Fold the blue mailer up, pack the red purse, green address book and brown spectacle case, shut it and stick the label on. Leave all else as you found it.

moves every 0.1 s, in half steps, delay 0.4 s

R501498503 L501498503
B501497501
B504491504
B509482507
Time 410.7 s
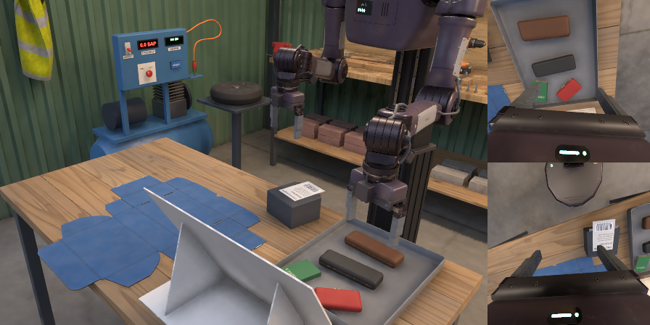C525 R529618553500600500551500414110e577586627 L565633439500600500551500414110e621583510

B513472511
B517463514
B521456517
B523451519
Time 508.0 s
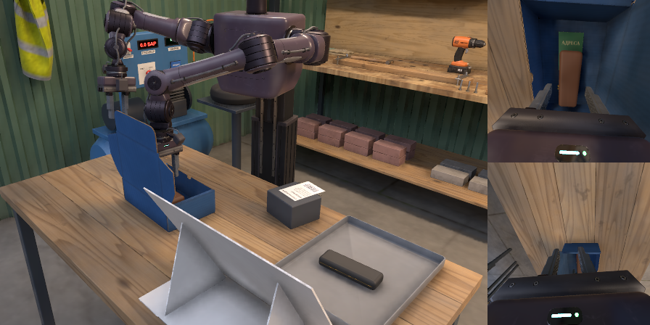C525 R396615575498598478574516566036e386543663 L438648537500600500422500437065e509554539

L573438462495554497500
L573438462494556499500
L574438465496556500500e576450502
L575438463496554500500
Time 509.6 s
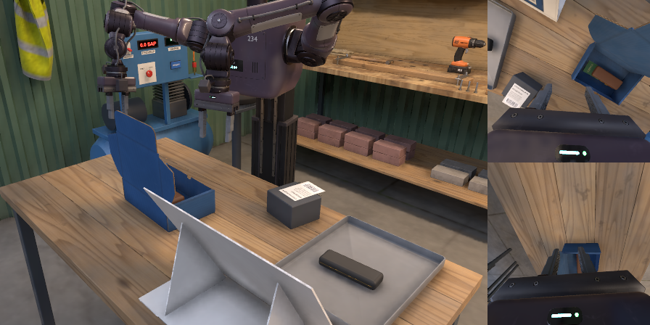C525 R396615575498598478574516566036e386543663 L478610515495600492408499539065e554521534

hold
B500503495
B499512483
B498525465
B498537450
B499543441
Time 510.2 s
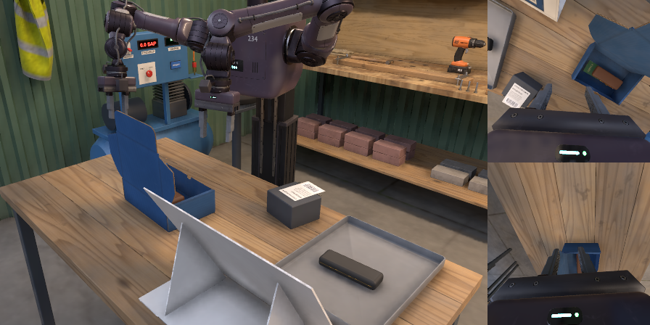C525 R396615575498598478574516566036e386543663 L478610515495600492408499539065e554522534

B499545438
B499543441
B499536451
B499524465
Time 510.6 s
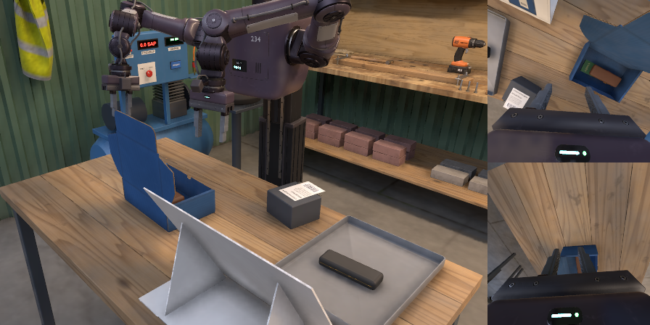C525 R398615583496598478580516558036e397543670 L474610515494600492412499548065e552522526

B499511483
hold
hold
hold
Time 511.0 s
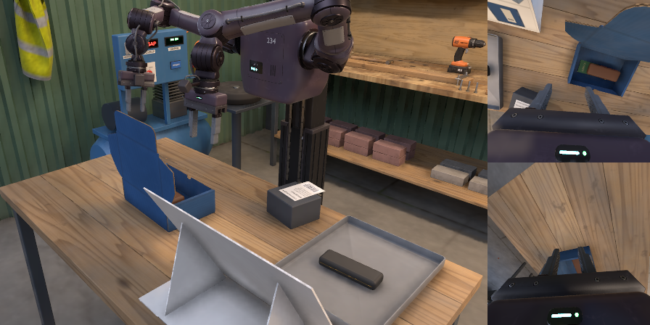C525 R406615593492598480589516543036e420543681 L470610514493600493422498563065e546522512

hold
hold
hold
hold
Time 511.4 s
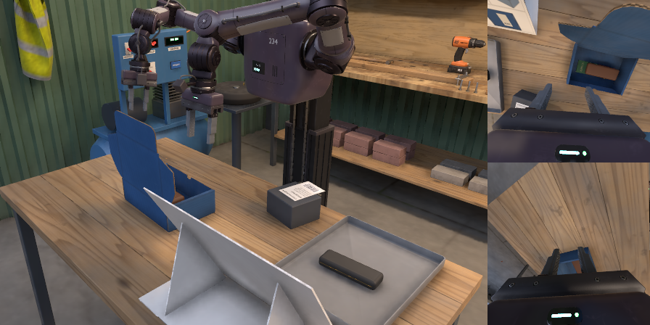C525 R407615596492598480590516541036e424543683 L468610514493600494424499565065e545522510

hold
R496496470502494496500 L494502481501526507470
R488494439502490492500 L489506462501552514500
R486494424502488492500 L487510452499560518500
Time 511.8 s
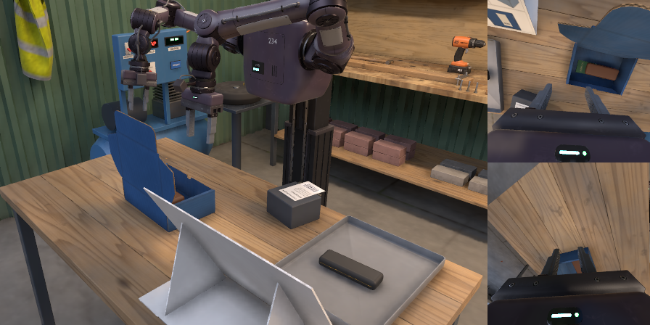C525 R407615596492598480590516541036e424543683 L468610514492600494424498565065e545522510

R488492425504488493500 L487510452499562518500
R488492430502488492500 L488506459499562518500e525530479
R487492432502488492500e501474410 L489504462499562518500e519534478
R486492433502488492500e508468405 L487506461499562518500e510536481
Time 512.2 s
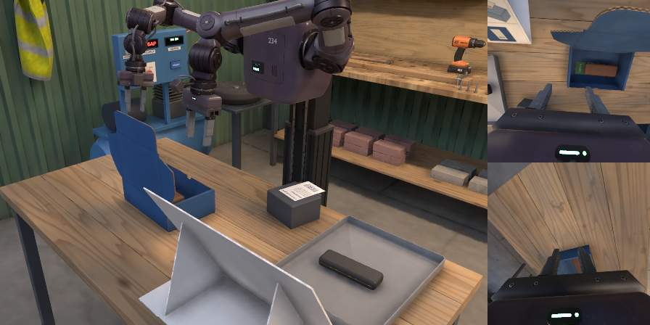C525 R405615590496598480589513544036e422541675 L466610511486599496438495578063e549523508

R485490431501488494500e512480402 L488506459499562518500e500530487
R485492431502488492500 L488508459500562516500e490528490
R484494432502488492500 L487506461500562516500e479526493
R486502438501490494500 L489506462499562518500
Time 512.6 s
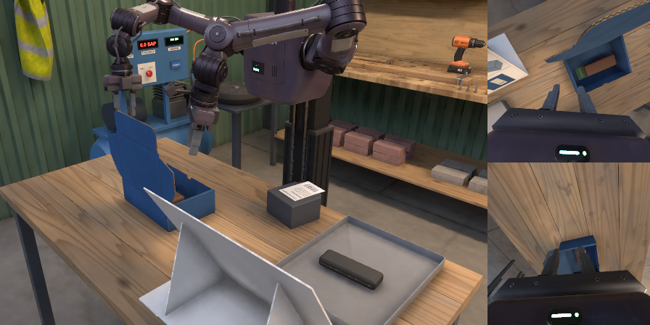C525 R402614573504598483585506553036e420536657 L463612501474596506482489598035e555528503

R490510447501492494500 L490508463499562518500e459520500
R499522468502494496500 L490514467500560516500e441524504
R505534487 L486522476500554516500e432528509
R505540498 L481536497499534511500e447532505
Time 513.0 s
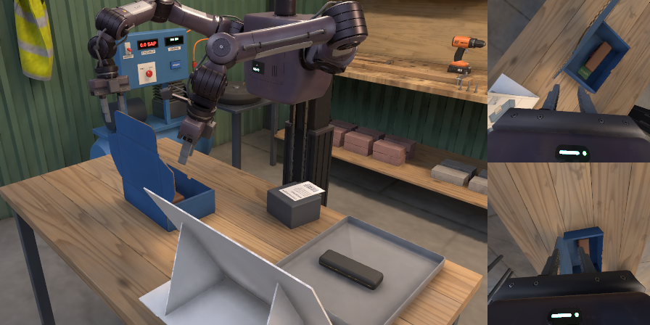C525 R398612558512598486579499561036e424534635 L460614491468592520529489595035e555534501

R508542502 L481548519e463540501
R509540500 L483552527e472534501
R510538499 L485548524e477530501
R507522499 L491530516
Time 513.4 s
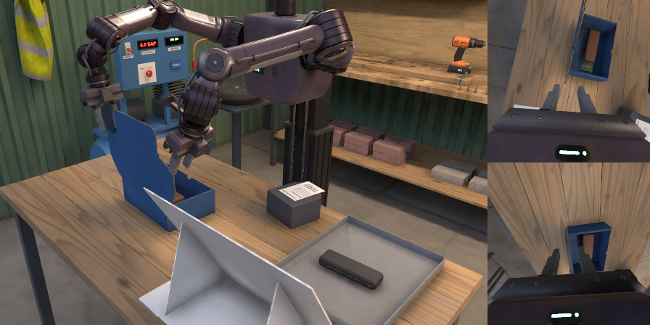C525 R397617549515598488576496564036e428538622 L457618483469588536569495573035e545539502

R504506502
hold
hold
hold
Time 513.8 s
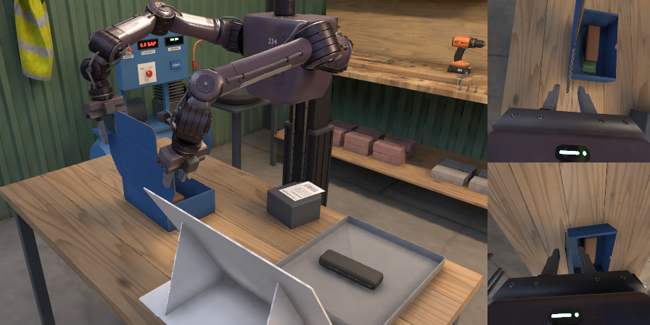C525 R399626548515598487577496564036e426542622 L452629487469588537573497569035e540545501

hold
L499498502
hold
hold
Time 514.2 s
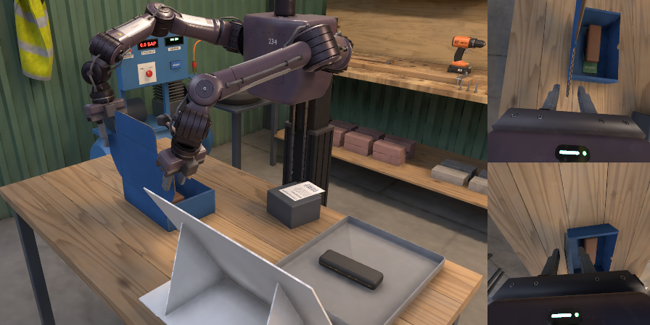C525 R399627548515598487577496564036e426543622 L452630488469588537572497569035e540546501

R504498505
hold
hold
R503500504500500500465 L501498503500500500465
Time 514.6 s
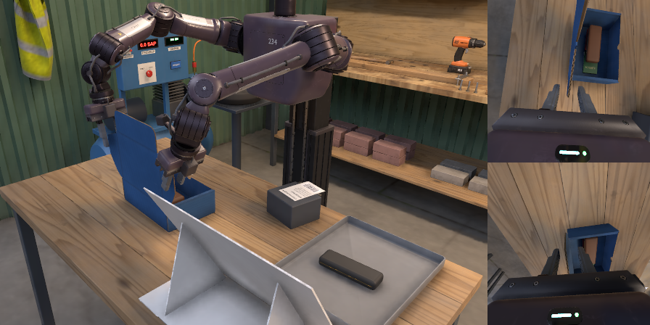C525 R399627548515598487577496564036e426543622 L452630488469588537572497569035e540546501

hold
hold
L503500504
hold
hold
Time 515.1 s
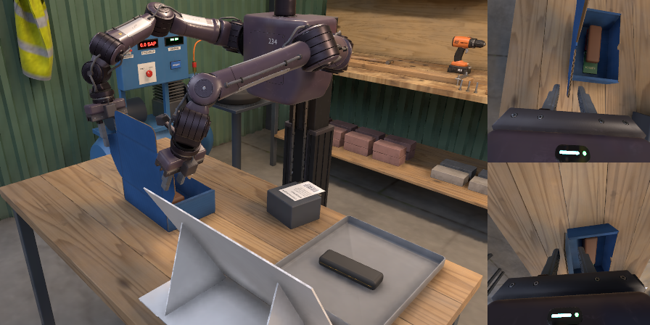C525 R399627548515598487577496564036e426543622 L452630488469588537572497569035e540546501

R503498504
hold
R506498506500514500500 L505498507500488500500
R512498511500538500500 L513498518499464497500
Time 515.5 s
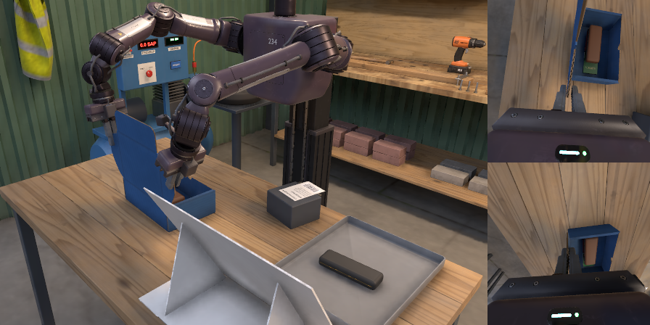C525 R399627548515598487577496564003e426543622 L452631488469588537572497569003e540546501

R520498513500554500500 L518498526499446497500
R523498512500558500500 L518496530500440500500
R522498510500560500500 L513496530500440500500
R519498506502560501500 L509498530501442498500
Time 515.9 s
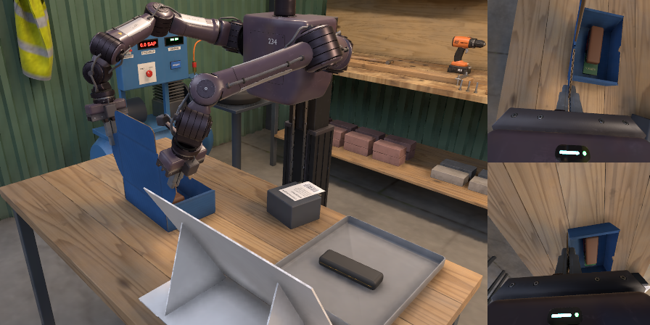C525 R399627548514598486582497558002e426543623 L452631488467588534567497574002e542546501

R520498502503560499500 L506498531501442498500
R521500500502560501500 L503498531501442498500
R521498500502558501500e503498490 L499498531498442499500
R521498500502558501500e507488488 L495498534498444499500
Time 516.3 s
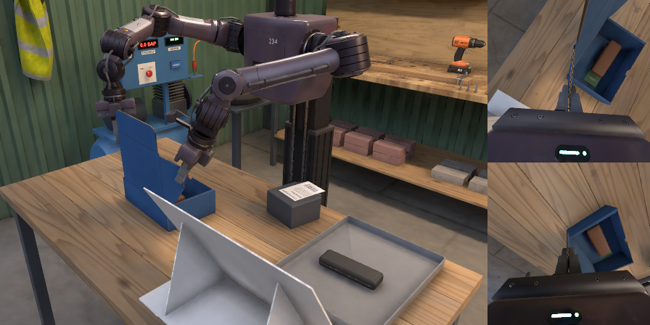C525 R404627550505598483599498517002e421545633 L456630494456589515528498596002e558549496

R520498497502560501500e511486476 L492498532501444498500
R519500494502560501500e514482469 L488498530501442498500
R520500493498558504500e514478474 L488500530496442503500
R524504497493556510500e508490486 L494504533493446510500
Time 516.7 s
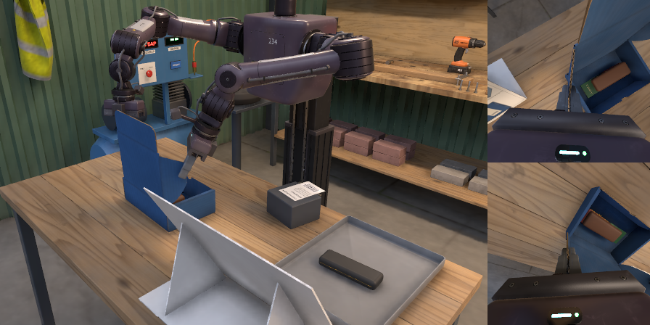C525 R407627550497599483596498472002e420547634 L456630500455589493483499598002e561551496

R528508506484548517500e496506507 L499512536485452519500
R533516515475538525500e487520525 L506520535479464527500
R532522520469524531500 L514528533475478534500
R533528523468510535500e483544532 L520534527471492537500e470530504
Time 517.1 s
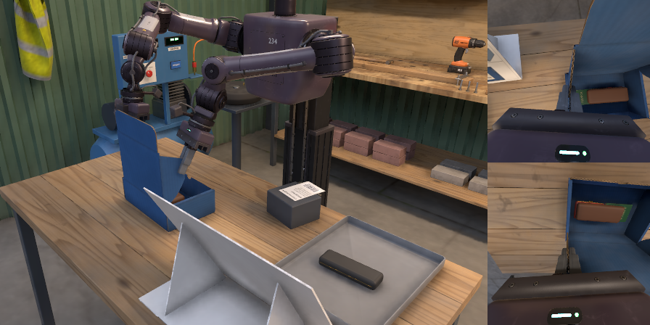C525 R412627548487598486574500433002e423542630 L454630506461588473442500581002e549549498

R530530525469500536500e479590539 L522536523468500535500e471536512
R525534525469492540500e483596536 L522542519464508533500e465528515
R522534523474488540500e489576533 L522542514463514530500
R515518515487492525500e496544520 L516524509477510517500
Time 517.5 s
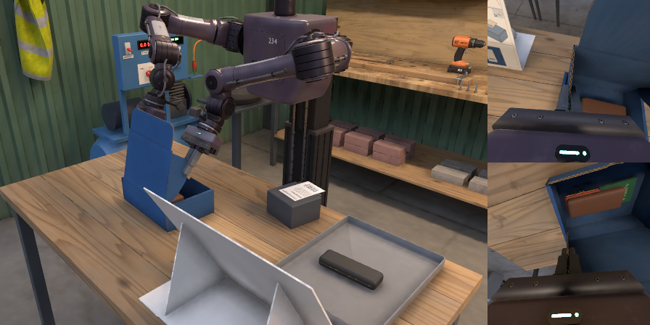C525 R418631551463589472555497417002e421545635 L456635512452571448425496565002e539553500

Re502516508 L507508504e486494509
Le501500498
R503500499
R503498499
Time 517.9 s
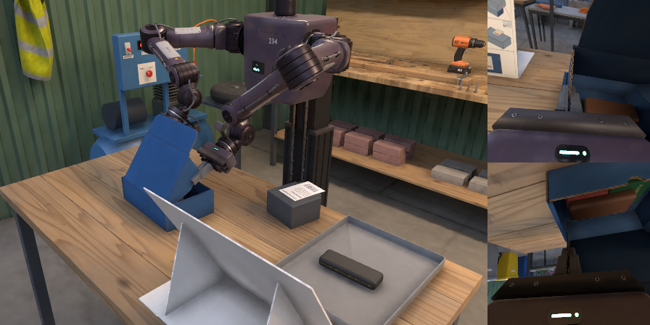C525 R423638556443567452561495421002e417562644 L460643515434542438430495571002e531558503

R502500501500498500540
R502500501500498500540
R503498499500500500540
R503496499500500500540
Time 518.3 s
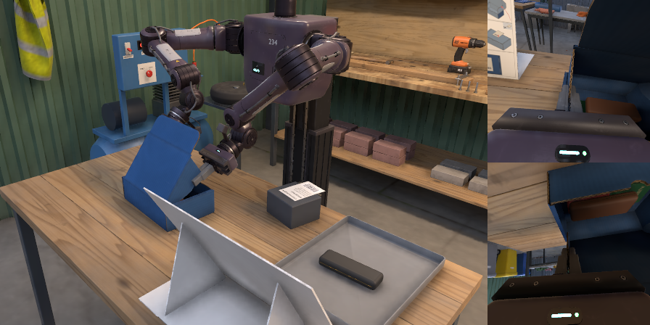C525 R423638556443566452561496421002e417564645 L461643515433541438430496572002e531558504

R503498499500500500540
R503498499500500500540
R502498501502500501537
hold
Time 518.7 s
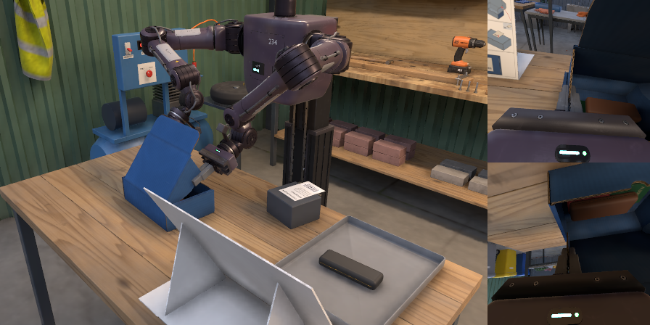C525 R423638557443566452562495421003e417564645 L461643515434541437430496571002e531558504

R502500501500500500500
hold
hold
hold
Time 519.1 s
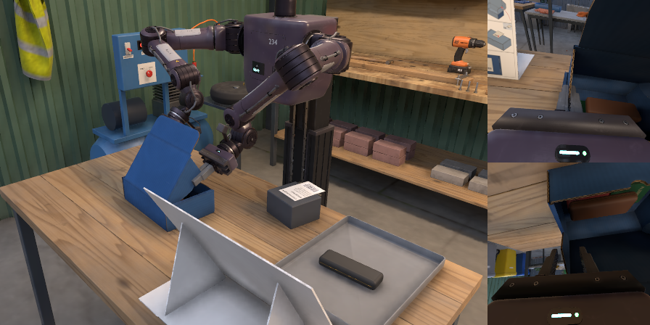C525 R423638556443566452562496421042e417564645 L461643515434541437430496572002e530558504

R505492507
R517472527504494502500e498504524
R524458545510484503500e497498548
R507468549516470504500
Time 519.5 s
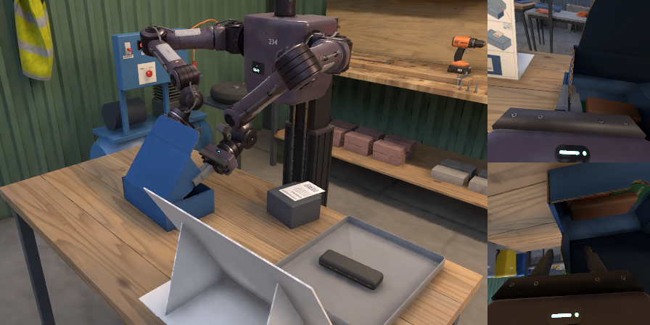C525 R423638556443566452562496421060e417564645 L461643515434541437430496572002e530558504

R488482543522456505500
R478482536526448507500
R478476529525446509500
R481466515527446510500
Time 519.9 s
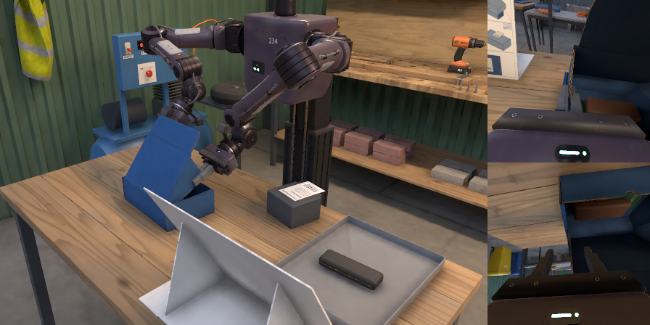C525 R426632563446568450569501427060e416564651 L461643515433541438430496572002e530557504

R483456502527444510500
R485444490527444508500
R486436483527446510500e497458476
R489434478528446511500
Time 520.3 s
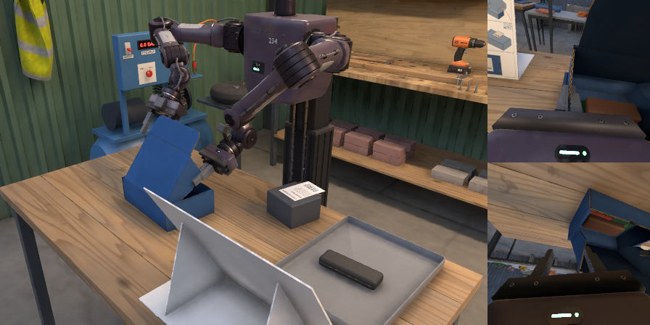C525 R421628570463575446590516460060e419559675 L461643516434541437430496571002e530557504

R492436477528446511500e495448445
R504442463526448507500e498444424
R520454447527452505500
R542476432522462501500
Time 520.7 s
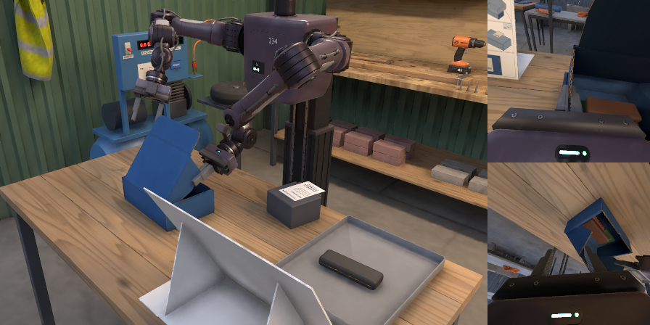C525 R417615568479584450596527505060e420553676 L461643516434541437430496571002e530558504

R559496420517474498500
R564506419515480497500e523470381
R563506421514482496500e534470387
R557510445510484499500
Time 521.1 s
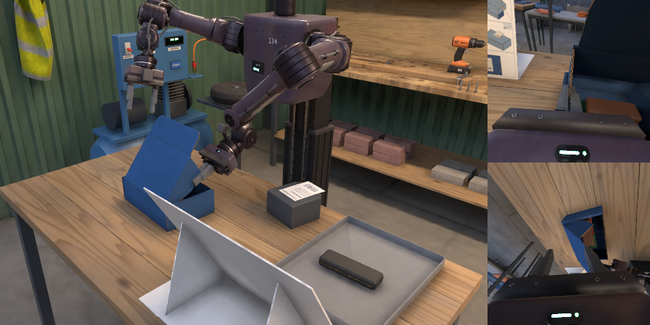C525 R419604558492592462585526546060e419541661 L461643516434541437430496571002e530558504

R551518473507490499500
R540526501504496497500
R532532520502498496500
R525540525
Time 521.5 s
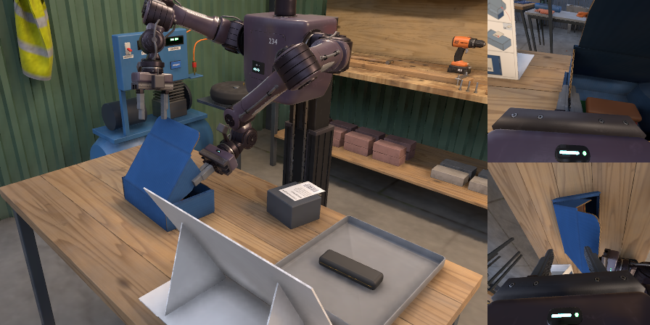C525 R433605541500596473577518561060e424534636 L461643516433541437430496572002e530558504

R521550520
R511554513491500513500
R502554505477500526500
R493548496485500515500
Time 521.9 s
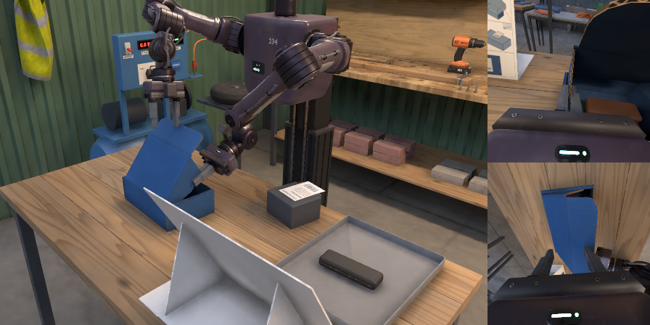C525 R441611541502597476575514565060e425536630 L461643516433540437431496572002e530558504

R483544489506500494500
R477542483521500477500e510520456
R477536483527500471500e517516448
R485520490518500480500 L501500503
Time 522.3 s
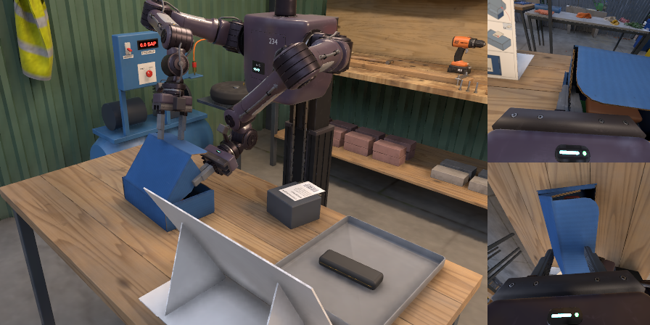C525 R443622543492594467573528563060e422541633 L461643515433540437430496572002e529557504

R495506497
R505492507492502507500
R513482514485500515500
R517476518493500510500
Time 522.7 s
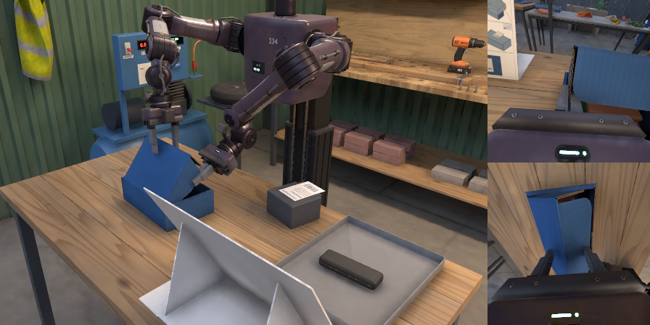C525 R439630539508598481575506565061e424545625 L461643515434541437430497572002e530558504

R518474517501500498500
R510482510503500495500
R504492505
hold
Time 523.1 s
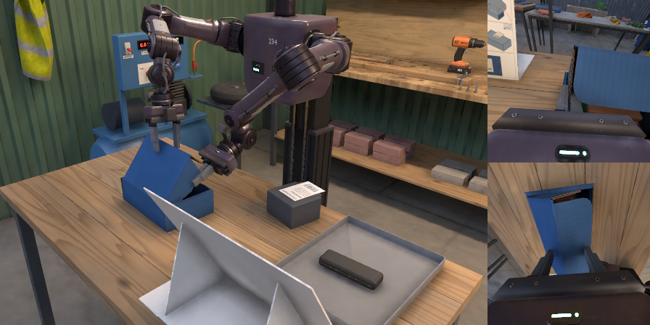C525 R441627541504597477575512565060e423545627 L461643515434540437430497571002e530558504

hold
hold
hold
R502500501
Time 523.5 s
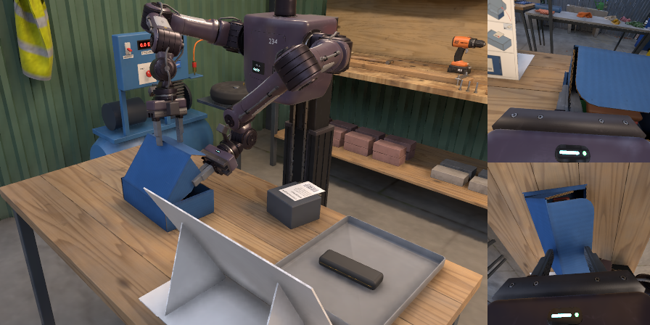C525 R442624542506598479575509565060e423543629 L461643515434541437430497571002e530558504

R501502498
hold
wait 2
L502500505502500501540
L502500505502500501540
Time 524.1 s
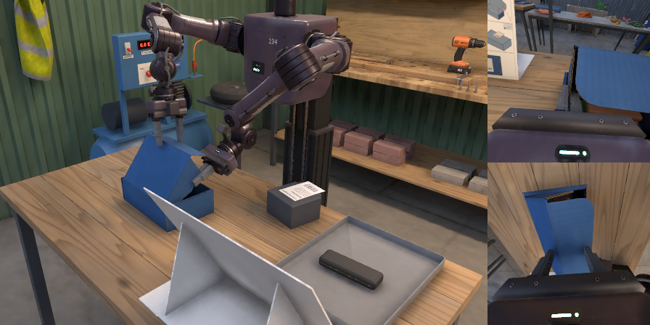C525 R442624542506598479575509565060e423543629 L461643515434541437430497571002e530558504

L503498504503500499540
L503498504503500499540
L500498504500502500540
L501498503500500500540
L501496503500500500540
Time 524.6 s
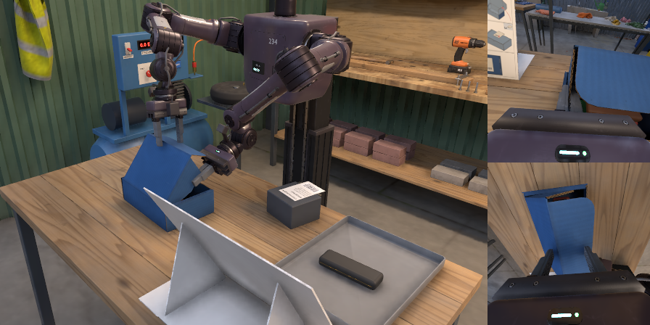C525 R442624542506598479575509565060e423543628 L461643515434540437430496571002e530559504

L502498501500500500540
L499498502500500500540
L501498503500500500540
L503498504500500500540
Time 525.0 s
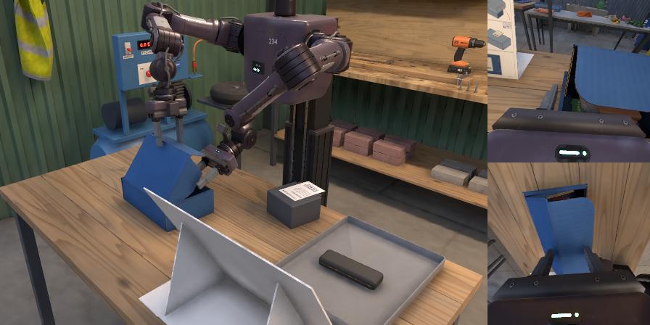C525 R442624542506598479575509565060e423543628 L461643516434541437430496571042e530559504

L502498501500500500540
L501498503500500500538
L501498503
hold
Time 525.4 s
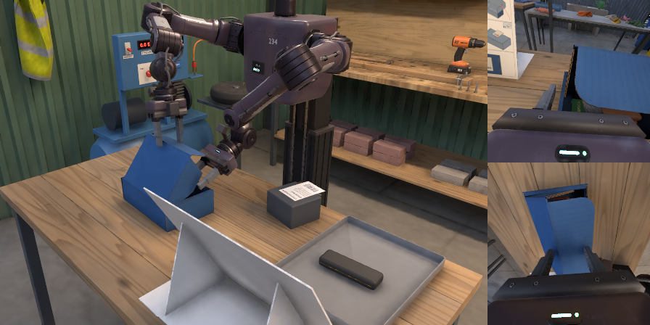C525 R442624542506598479575509565060e423543628 L461643516434541438430496571057e530558504

hold
L512492516
L533478540
L551468536503500499500
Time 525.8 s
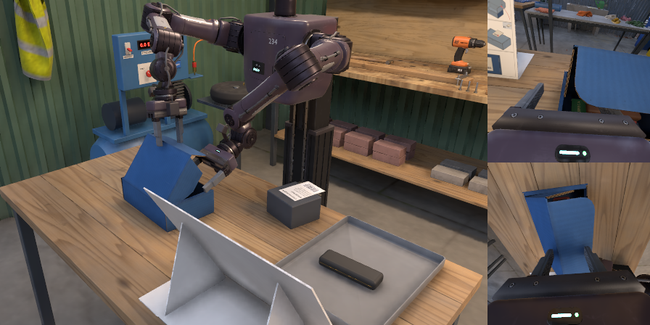C525 R442624542506598479575509565060e423543628 L461643516434541438430496571104e530558504

L559468505507502495500
L554472484510504490500
L537482481510504490500
L521492482507502492500
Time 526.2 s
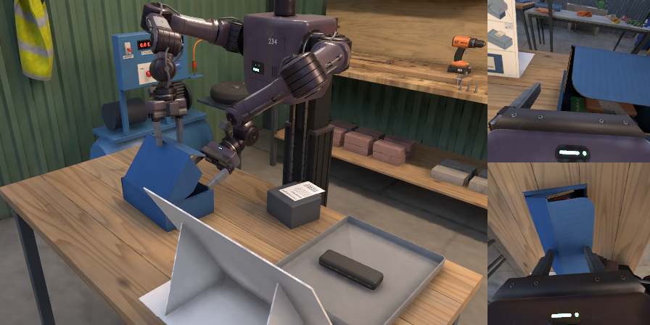C525 R442624542507597479575509565060e423543628 L464641520434542438430496572109e537566501

L515494481504500493500
L517496482505500496500
R501498503 L519500485506502494500e530446507
L516498488507502492500e607512471
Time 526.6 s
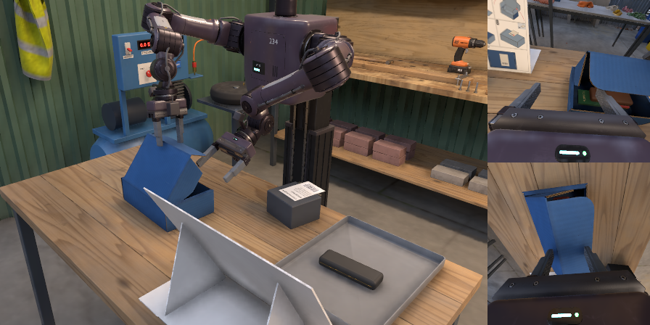C525 R443624542506598479575509565060e423543628 L475636518435550443432495573109e545554498

L516492483e638550463
L516490479504502497500e611536483
L510492478507504495500e582520496
L492496457519506485500e583528502
